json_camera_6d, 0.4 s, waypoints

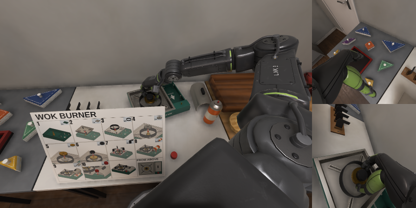R -29 -39 705, 0 63 78, -85 -42 33, 48, tips 15 15 124, 23 78 125, 6 78 126, -10 41 66, -22 39 60. L -615 22 358, 35 41 84, 88 15 -44, 96, tips 15 12 123, 21 -106 124, 4 -106 125, -13 -107 122, -28 -104 102. Base. Head -36 51. Camera 614, 0 -63 -78
{"right": {"position": [-0.029, -0.039, 0.705], "rotation": [-0.534, 0.660, -0.529, -0.846, -0.417, 0.333], "gripper": 0.048, "thumb": [0.015, 0.015, 0.124], "index": [0.023, 0.078, 0.125], "middle": [0.006, 0.078, 0.126], "ring": [-0.010, 0.041, 0.066], "little": [-0.022, 0.039, 0.060]}, "left": {"position": [-0.615, 0.022, 0.358], "rotation": [0.310, -0.900, 0.308, 0.883, 0.152, -0.444], "gripper": 0.096, "thumb": [0.015, 0.012, 0.123], "index": [0.021, -0.106, 0.124], "middle": [0.004, -0.106, 0.125], "ring": [-0.013, -0.107, 0.122], "little": [-0.028, -0.104, 0.102]}, "base": [0.000, 0.000, 0.000], "head": [-0.627, 0.888]}

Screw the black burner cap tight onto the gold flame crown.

{"right": {"position": [-0.029, -0.040, 0.705], "rotation": [-0.131, 0.777, -0.615, -0.991, -0.105, 0.079], "gripper": 0.048, "thumb": [0.015, 0.015, 0.124], "index": [0.023, 0.078, 0.125], "middle": [0.005, 0.079, 0.126], "ring": [-0.010, 0.041, 0.066], "little": [-0.021, 0.040, 0.059]}, "left": {"position": [-0.615, 0.022, 0.358], "rotation": [0.309, -0.900, 0.307, 0.883, 0.151, -0.444], "gripper": 0.096, "thumb": [0.015, 0.012, 0.123], "index": [0.021, -0.106, 0.124], "middle": [0.004, -0.106, 0.125], "ring": [-0.013, -0.107, 0.122], "little": [-0.028, -0.104, 0.102]}, "base": [0.000, 0.000, 0.000], "head": [-0.613, 0.883]}
